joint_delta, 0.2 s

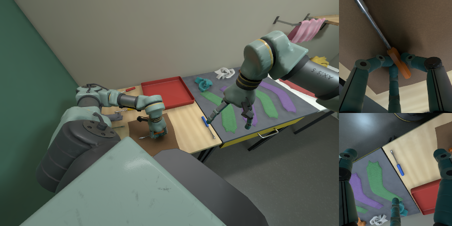R joints 95 5 -81 92 -128 124 135, 449 55 231, 0 0 -100, 0 100 0, 142, tips 0 -82 147, 71 41 147, -71 41 147. L joints 34 67 -55 140 -154 113 86, 290 304 18, 1 0 -100, 54 84 0, 13, tips 0 19 146, 8 -9 142, -7 -9 142. Torso joints 360. Base. Camera 85 52 590, 49 41 -77, 64 -77 0

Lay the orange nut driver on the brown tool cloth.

L500500500500500500500487t500498499i505501501m496501501 B500500500
